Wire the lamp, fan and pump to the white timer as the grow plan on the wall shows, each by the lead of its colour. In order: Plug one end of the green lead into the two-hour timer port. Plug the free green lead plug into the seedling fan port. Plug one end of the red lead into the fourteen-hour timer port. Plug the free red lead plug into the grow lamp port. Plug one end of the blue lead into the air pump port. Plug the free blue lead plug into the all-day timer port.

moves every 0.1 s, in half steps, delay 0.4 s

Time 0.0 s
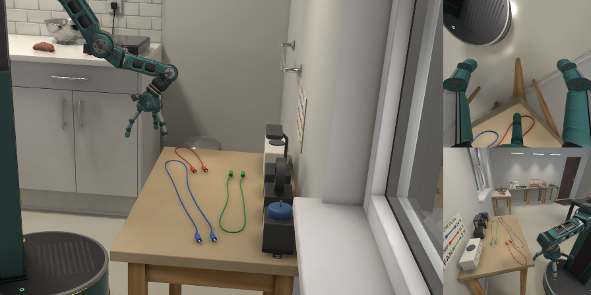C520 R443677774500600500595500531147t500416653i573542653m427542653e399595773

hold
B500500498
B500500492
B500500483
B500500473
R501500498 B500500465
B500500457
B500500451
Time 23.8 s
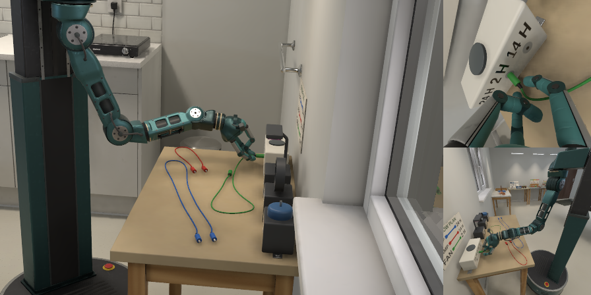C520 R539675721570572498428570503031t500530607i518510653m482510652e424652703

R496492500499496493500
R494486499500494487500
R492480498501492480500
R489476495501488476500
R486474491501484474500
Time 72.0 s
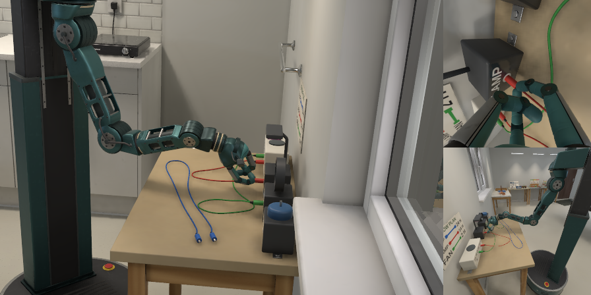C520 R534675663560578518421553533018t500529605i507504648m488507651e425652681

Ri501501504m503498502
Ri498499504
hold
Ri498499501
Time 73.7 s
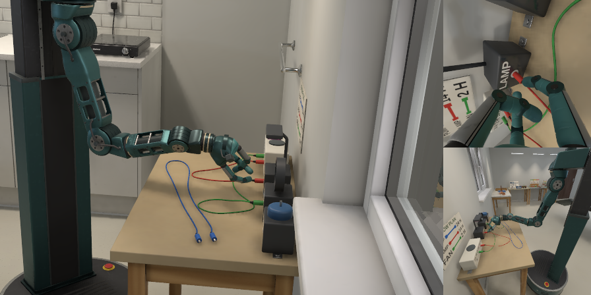C520 R531668662579560509441573534029t500529606i517510652m483510652e414656686

R474500448488530492500
R475502446490530497500
R476502444493530501500
R476504444493532505500
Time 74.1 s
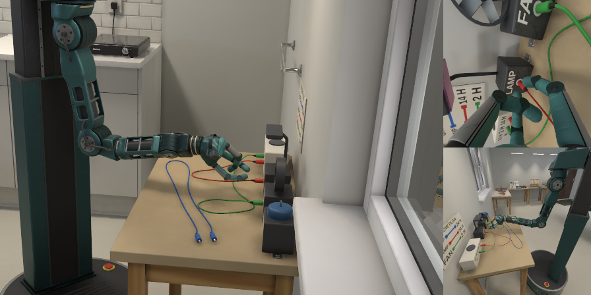C520 R525665652588546486462585537029t500529606i517510652m483510652e406657689

R474502443494532508500
R474502443497532510500
R475502441498532513500
R476502440501532516500
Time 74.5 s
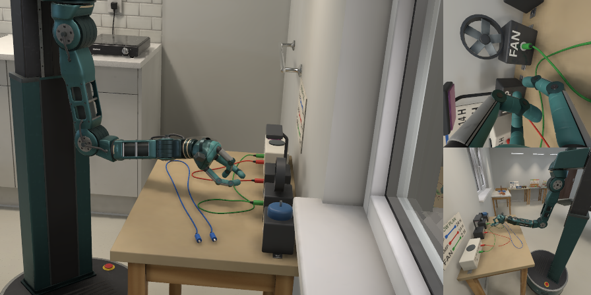C520 R521666641583545467469587539029t500529606i517510652m483510652e405658689

R474502439505532518500
R475502441508530520500
R477502442512528521500
R478500445515528520500
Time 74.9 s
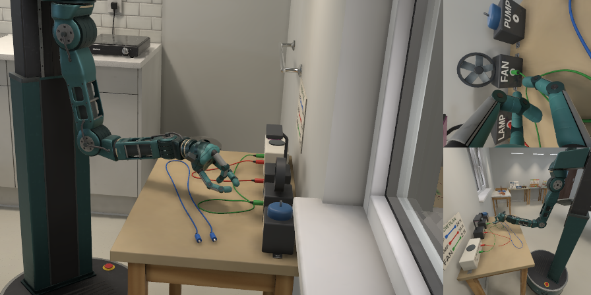C520 R514666626567553447471583547029t500529606i517510652m483510652e408657688

R479500448517526519500
R479500448517524519500
R478500445515526519500
R477506442507528512500
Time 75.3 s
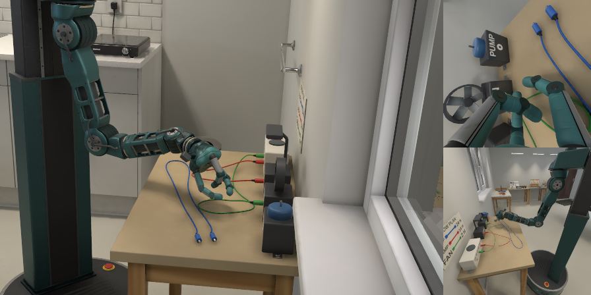C520 R509667615549565441471575559029t500529606i517510652m483510652e416655684

R478512440498530508500
R483520452495528506500
R491524467495522506500
R499524484496514505500
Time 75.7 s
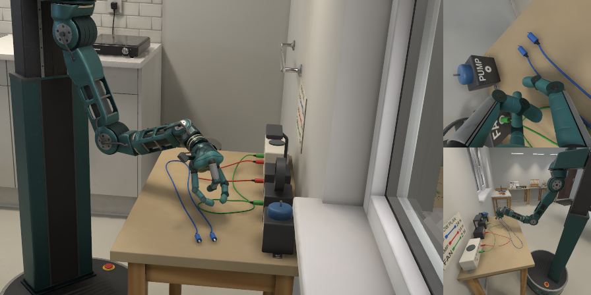C520 R504668603529575441474565571029t500529606i517510652m483510652e425651678

R503518495499508502500
R502510501500504500500
hold
R500500500
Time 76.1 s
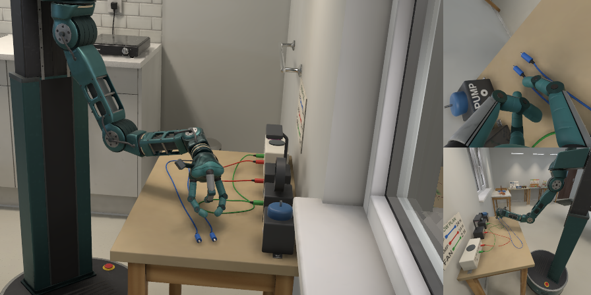C520 R502673595515574435484567573029t500529606i517510652m483510652e431648675

hold
hold
hold
R501506494
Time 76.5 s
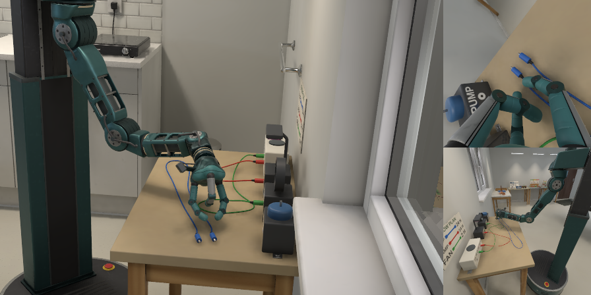C520 R502674595514574435485567573029t500529606i517510652m483510652e432647675

R501512485500498500500
R501522476500496500500
R500528471500496500500
R501530476
R501528485
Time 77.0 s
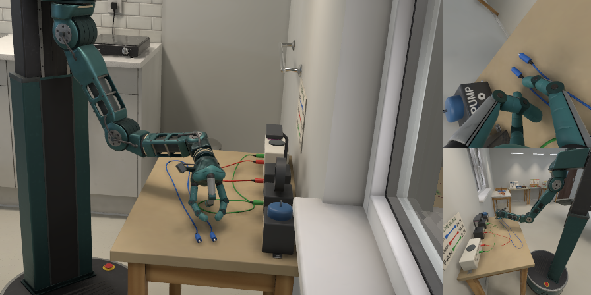C520 R502675594514574435485567573029t500529606i517510652m483510652e432647674

R502522492
R502514496
R498512499i501501501m499501501
R498512499i502501502m498501502
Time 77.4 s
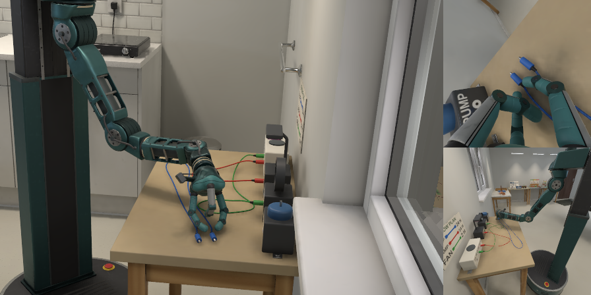C520 R502681589515574435483567572029t500529606i517510652m483510652e433646671

Ri504502503m497502503
Ri505503504m496502504
Ri492495501m509495501
Ri479488486m521488486
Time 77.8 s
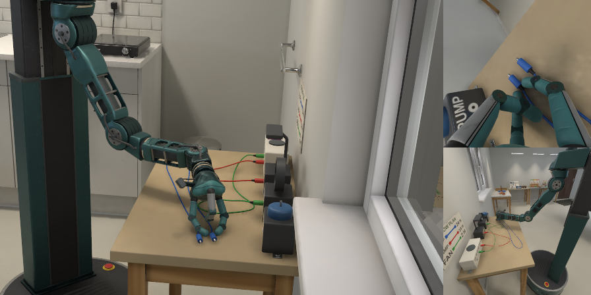C520 R502682588516574434483567572027t500529606i516509651m484509651e433645671

hold
Ri487494490m512494490
Ri489495493m511495493
Rm511494493
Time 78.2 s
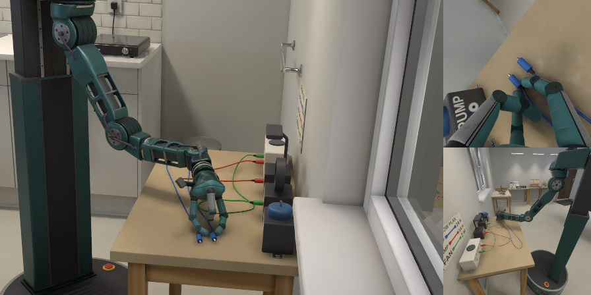C520 R502683588516574435483567572017t500529606i509505652m491505652e433645671

hold
Rt500500499
hold
hold
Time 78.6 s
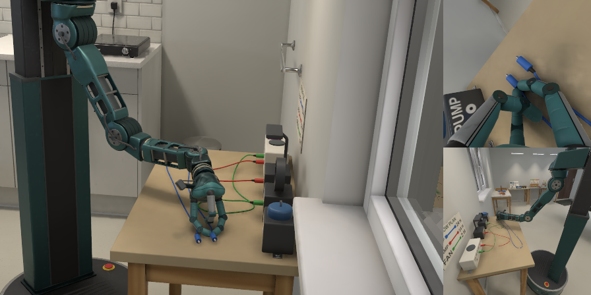C520 R502683588516574435483567572016t500529606i509505649m491505649e433645671

R500496500500498500500
R500488500499496502500
R500472500499492502500
R500462500498488504500
R503460499494482504500
R504464497489478504500
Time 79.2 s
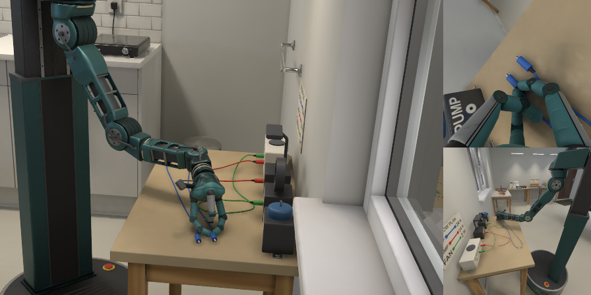C520 R502683588516574435482567572016t500529605i509505649m491505649e433646671

R506470496484474501500
R509478495479472499500
R509484495477472498500
R511488496479470499500
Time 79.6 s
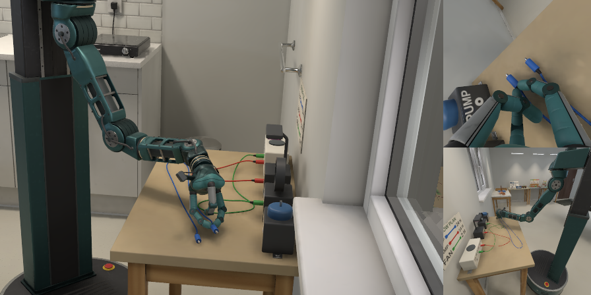C520 R503674588522572434471569566016t500529605i509505649m491505649e429648672

R512492494481468498500
R512496493483466498500
R515498492486466502500
R515498492489466504500
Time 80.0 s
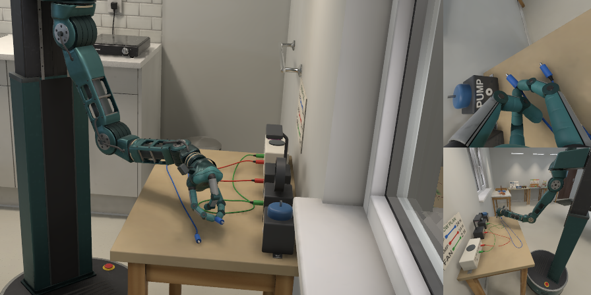C520 R505670587535562430461578550016t500529605i509505649m491505649e423651673

R517498493493466505500
R517502493495464511500
R518504491496464513500
R518506491499466515500
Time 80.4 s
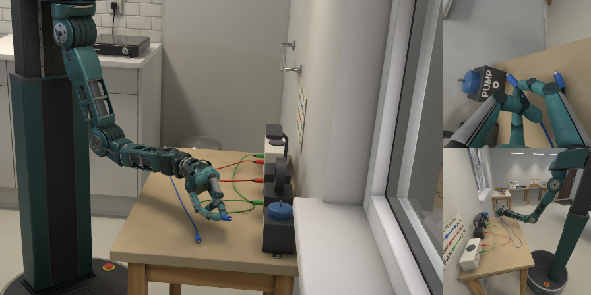C520 R509669585552555434451582530016t500529605i509505649m491505649e419651671

R519506493498468517500
R520508494499470520500
R520510494499472521500
R520512494499474521500
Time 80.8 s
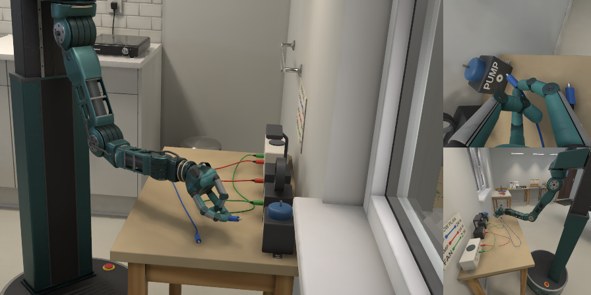C520 R513670584563558449438578510016t500529605i509505649m491505649e421648664

R517514497498478517500
R514512498499482511500
R510510498498486504500
R505506498497490501500
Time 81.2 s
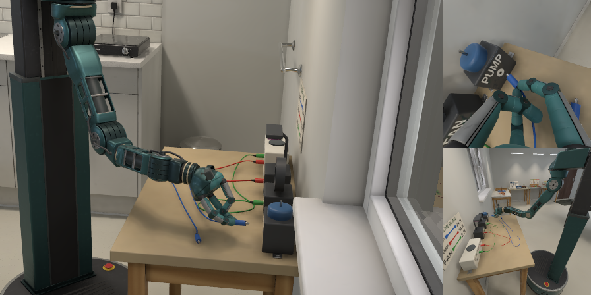C520 R517672583564566460427568497016t500529605i509505649m491505649e425642655

R503502499
hold
hold
hold
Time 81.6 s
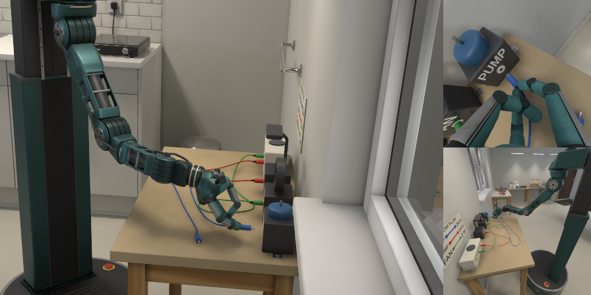C520 R520675583564569467424563486016t500529605i509505649m491505649e428638650

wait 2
R506500501
R513500500500498500500
R519500498
R519500498502498501500
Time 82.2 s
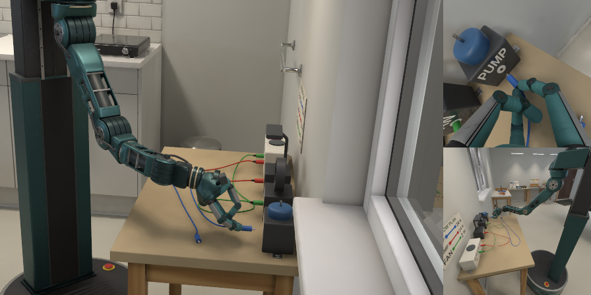C520 R520675583564569467424563485016t500529605i509505649m491505649e428638650

R517502497
R514498498
R512500499
R512498499
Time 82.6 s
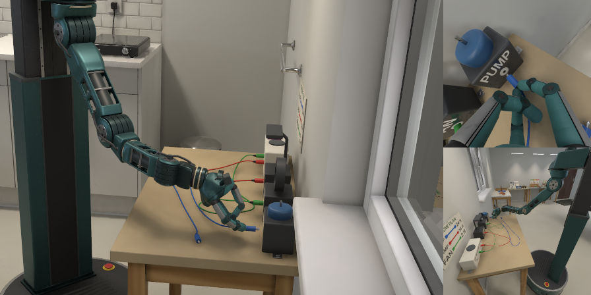C520 R524675583564570468424563485016t500529605i509505649m491505649e431635648

hold
hold
hold
hold
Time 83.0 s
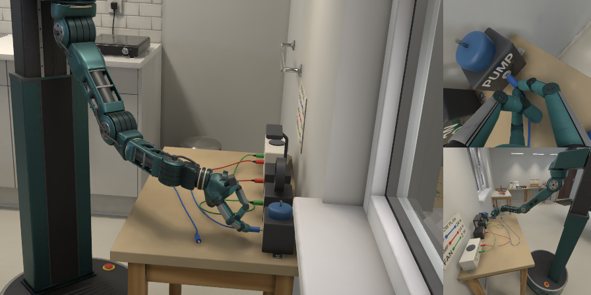C520 R525675582564570468424563485016t500529605i509505649m491505649e433633647

R511498501
R515498501
R518496500
R521496499498498499500
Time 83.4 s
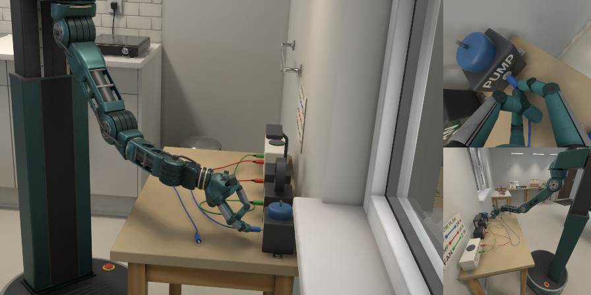C520 R525675582564570468424563485016t500529605i509505649m491505649e433633647

R524496501
R521496501
hold
R517496502t500500501
